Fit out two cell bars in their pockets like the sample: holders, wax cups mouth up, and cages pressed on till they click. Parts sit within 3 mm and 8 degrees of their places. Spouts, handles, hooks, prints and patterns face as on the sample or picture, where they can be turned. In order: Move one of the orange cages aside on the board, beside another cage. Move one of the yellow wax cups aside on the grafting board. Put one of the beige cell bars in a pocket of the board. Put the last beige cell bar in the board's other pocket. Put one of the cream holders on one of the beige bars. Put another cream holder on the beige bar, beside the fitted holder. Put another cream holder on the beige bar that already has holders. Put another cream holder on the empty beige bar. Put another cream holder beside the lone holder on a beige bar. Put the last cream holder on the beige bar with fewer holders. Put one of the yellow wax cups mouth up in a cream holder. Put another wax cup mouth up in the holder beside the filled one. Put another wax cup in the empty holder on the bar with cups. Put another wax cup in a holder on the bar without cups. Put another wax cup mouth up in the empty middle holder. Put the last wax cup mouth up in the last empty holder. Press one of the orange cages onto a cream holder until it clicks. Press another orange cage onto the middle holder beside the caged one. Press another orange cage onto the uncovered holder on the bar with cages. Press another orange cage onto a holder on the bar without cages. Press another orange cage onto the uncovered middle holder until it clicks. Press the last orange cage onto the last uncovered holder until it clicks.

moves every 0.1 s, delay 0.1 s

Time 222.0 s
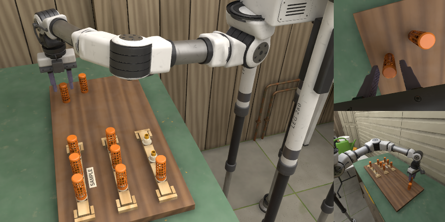C538 R413661484500600500596500529041e478594421

hold
hold
hold
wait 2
R505496495500500501490
R511492489
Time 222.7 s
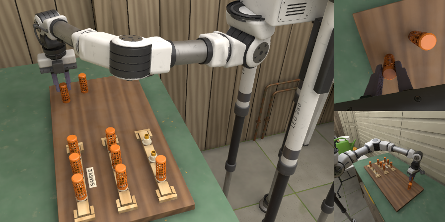C538 R413662484500600500596500529024e478595421

R522490479
R531491471
R538492465500500499500
R540493463
R541493462e540496463
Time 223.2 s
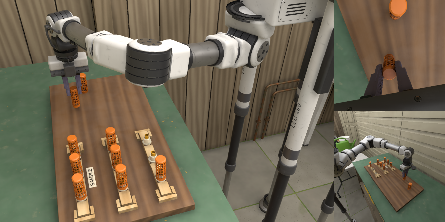C538 R427657471499600500596501529024e488591408

R540493462
R540493462
R540493463
R540493463
R540493463
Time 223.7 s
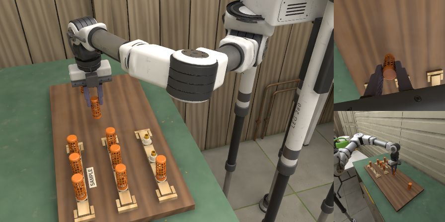C538 R447653453499600500596501529024e510588391

R540493462
R540493462
R540493463
R540493463
R540493463
